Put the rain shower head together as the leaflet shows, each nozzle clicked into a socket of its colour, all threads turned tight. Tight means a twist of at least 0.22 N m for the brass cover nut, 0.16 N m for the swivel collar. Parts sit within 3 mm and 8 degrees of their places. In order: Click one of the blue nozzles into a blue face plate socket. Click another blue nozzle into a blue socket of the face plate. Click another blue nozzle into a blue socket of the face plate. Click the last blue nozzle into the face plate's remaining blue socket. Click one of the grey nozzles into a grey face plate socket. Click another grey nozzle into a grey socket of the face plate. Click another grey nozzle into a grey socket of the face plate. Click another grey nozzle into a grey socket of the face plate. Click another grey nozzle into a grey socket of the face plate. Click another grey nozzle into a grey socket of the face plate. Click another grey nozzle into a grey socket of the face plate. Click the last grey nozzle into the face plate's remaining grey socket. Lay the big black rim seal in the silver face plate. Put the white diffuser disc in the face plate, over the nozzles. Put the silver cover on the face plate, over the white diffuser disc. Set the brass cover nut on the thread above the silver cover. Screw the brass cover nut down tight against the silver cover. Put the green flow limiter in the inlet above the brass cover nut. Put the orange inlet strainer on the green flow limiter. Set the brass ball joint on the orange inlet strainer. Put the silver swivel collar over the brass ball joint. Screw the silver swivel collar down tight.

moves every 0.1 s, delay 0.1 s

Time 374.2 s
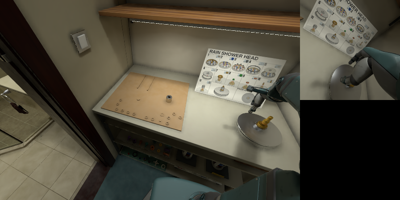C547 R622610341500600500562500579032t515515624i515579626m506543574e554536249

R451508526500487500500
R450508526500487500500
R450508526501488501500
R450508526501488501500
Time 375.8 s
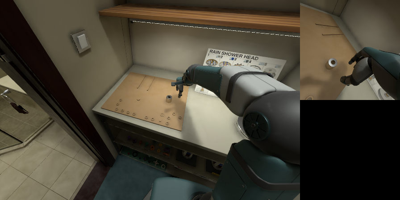C547 R543624382500600499496501600032t515515624i515579626m506543574e551540269

R484507507500497500500
R493504502
R497502500
hold
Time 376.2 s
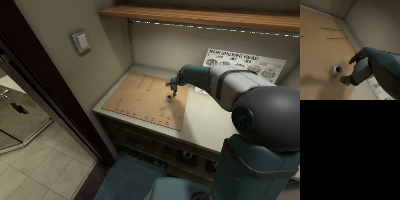C547 R537626384500600500493500600032t515515624i515579626m506543574e549541274

hold
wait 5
R495505500501499500500
R490511501501498500500
R490517501500498500500
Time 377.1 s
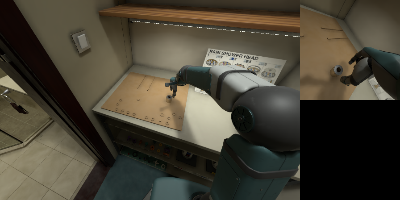C547 R536627384500600500492500600032t515515624i515579626m506543574e549541274

R493520500
R496519500500499500500
R498515499
R499508500
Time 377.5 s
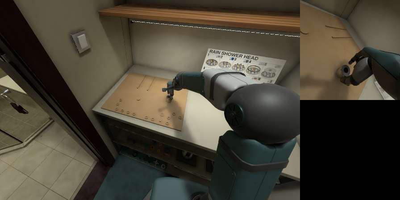C547 R533635385500600500490500599032t515515624i515579626m506543574e548543278

hold
R500500500
hold
Rt500506500i500495500
hold
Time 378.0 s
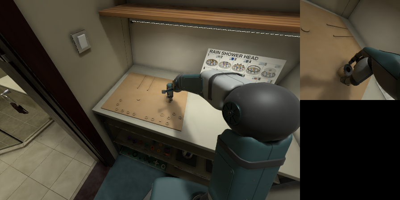C547 R533637384500600500490500599031t515515624i515579626m506543574e548543279

Ri500494500
Rt500504500i500494500
Rt500504500i500494500
Ri500494499
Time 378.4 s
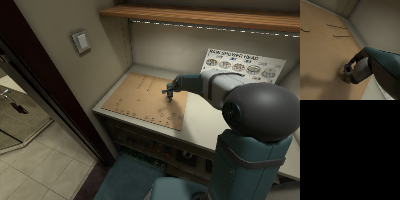C547 R533637384500600500490500599022t515521624i516572626m506543574e548543278

Rt500499500i500498499
Rt500505499i500493498m500500499
Rt501510498i501489498m501500497
Rt501514497i501487497
Rm500500497
Rt501514497i502487497m500500497
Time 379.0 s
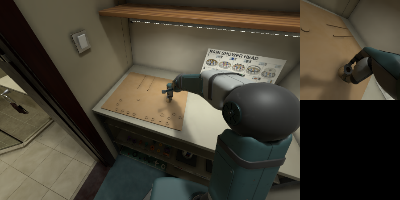C547 R533637384500600500490500599019t515522624i515568625m507543571e548543278

Ri502487497m500500497
Rm500500497
hold
R500499500m500500497
R500493500
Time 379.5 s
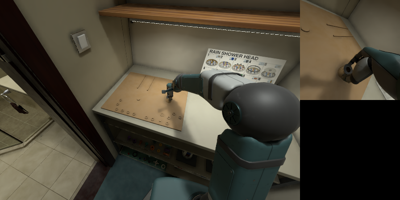C547 R533637384500600500490500599019t515522624i516569625m506544567e548543278

R501488500m500500497
R506486497500501500500
R513487493500503500500
R525488487500505500500m500501499
